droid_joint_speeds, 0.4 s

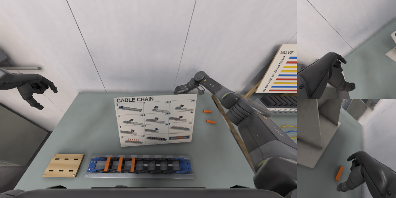R joints 67 30 -70 44 -72 73 99, 572 -223 58, -1 0 -100, 11 99 0, 60, tips 15 -4 124, 15 98 125, 7 43 74, -10 40 66, -22 39 59. L joints 108 97 -82 128 85 -80 30, 340 401 334, 1 0 -100, -100 1 -1, 48, tips 15 -3 124, 15 -90 126, 7 -43 74, -10 -40 66, -22 -39 60. Torso joints 396. Base. Head 0 48. Camera 71 2 626, 67 0 -74, 0 -100 0

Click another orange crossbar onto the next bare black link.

[-0.01, -0.02, 0.00, -0.03, 0.00, -0.01, -0.02, 0.38, 0.000, 0.000, 0.000, 0.000, 0.000, 0.000, 0.000, 0.000, 0.000, 0.000, 0.000, 0.000, 0.000, 0.000, 0.000, 0.00, 0.00, 0.00, 0.00, 0.00, 0.00, 0.00, 0.50, 0.000, 0.000, 0.000, 0.000, 0.000, 0.000, 0.000, 0.000, 0.000, 0.000, 0.000, 0.000, 0.000, 0.000, 0.000, 0.000, 0.000, 0.000, 0.000, 0.00, 0.00]
